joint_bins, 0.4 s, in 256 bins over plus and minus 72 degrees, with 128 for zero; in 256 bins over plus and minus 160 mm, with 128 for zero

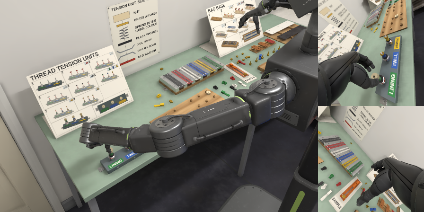R joints 34 91 -20 126 -103 71 -142, 442 -358 291, 0 0 -100, 100 0 0, 81, tips 13 -10 103, 18 89 104, 3 90 105, -11 90 102, -24 88 86. L joints 78 68 -100 54 139 -62 -86, 514 497 92, 0 0 -100, -59 81 0, 28, tips 13 -19 105, 20 -60 105, 5 -60 105, -8 -34 55, -18 -33 50. Torso joints 778. Base. Camera -157 873 933, 54 -53 -65, -72 -69 -4

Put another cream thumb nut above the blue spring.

128 127 128 128 128 129 128 255 128 128 128 128 128 128 128 128 128 128 128 128 128 128 128 134 135 125 166 112 143 151 88 128 128 128 128 128 128 128 128 128 128 128 128 128 128 128 128 128 128 128
